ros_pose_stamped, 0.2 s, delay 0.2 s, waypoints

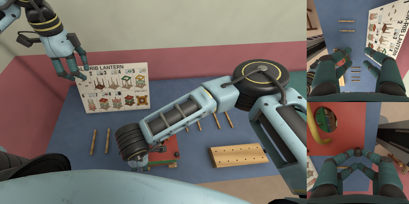R 193 78 208, 0 0 -100, -96 -27 0, 12, tips 19 -14 130, 19 14 130, -19 5 128, -19 -6 127. L 383 311 433, 0 0 -100, 96 26 0, 28, tips 19 22 131, 19 -22 131, -19 -22 131, -19 21 131. Base. Camera 123 15 720, 54 9 -84, 17 -98 0
right_pose: {position: {x: 0.1926, y: 0.0775, z: 0.2078}, orientation: {x: 0.795, y: -0.606, z: -0.001, w: 0.001}}
right_gripper: {position: 0.0117}
right_thumb: {thumb_x: 0.0186, thumb_y: -0.0136, thumb_z: 0.1300}
right_index: {index_x: 0.0186, index_y: 0.0143, index_z: 0.1303}
right_middle: {middle_x: -0.0186, middle_y: 0.0047, middle_z: 0.1276}
right_ring: {ring_x: -0.0186, ring_y: -0.0061, ring_z: 0.1273}
left_pose: {position: {x: 0.3828, y: 0.3108, z: 0.4333}, orientation: {x: -0.607, y: -0.795, z: 0.002, w: 0.001}}
left_gripper: {position: 0.0278}
left_thumb: {thumb_x: 0.0187, thumb_y: 0.0221, thumb_z: 0.1308}
left_index: {index_x: 0.0186, index_y: -0.0218, index_z: 0.1308}
left_middle: {middle_x: -0.0186, middle_y: -0.0217, middle_z: 0.1308}
left_ring: {ring_x: -0.0186, ring_y: 0.0214, ring_z: 0.1306}
base: {forward: 0.0000, left: 0.0000, turn_left: 0.000}

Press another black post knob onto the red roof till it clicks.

right_pose: {position: {x: 0.1922, y: 0.0775, z: 0.2120}, orientation: {x: 0.794, y: -0.608, z: 0.000, w: -0.002}}
right_gripper: {position: 0.0000}
right_thumb: {thumb_x: 0.0187, thumb_y: -0.0019, thumb_z: 0.1252}
right_index: {index_x: 0.0186, index_y: -0.0027, index_z: 0.1231}
right_middle: {middle_x: -0.0186, middle_y: -0.0036, middle_z: 0.1231}
right_ring: {ring_x: -0.0186, ring_y: 0.0022, ring_z: 0.1231}
left_pose: {position: {x: 0.3820, y: 0.3106, z: 0.4337}, orientation: {x: -0.610, y: -0.793, z: -0.002, w: 0.000}}
left_gripper: {position: 0.0279}
left_thumb: {thumb_x: 0.0187, thumb_y: 0.0220, thumb_z: 0.1308}
left_index: {index_x: 0.0186, index_y: -0.0226, index_z: 0.1308}
left_middle: {middle_x: -0.0186, middle_y: -0.0220, middle_z: 0.1309}
left_ring: {ring_x: -0.0186, ring_y: 0.0209, ring_z: 0.1304}
base: {forward: 0.0000, left: 0.0003, turn_left: 0.000}
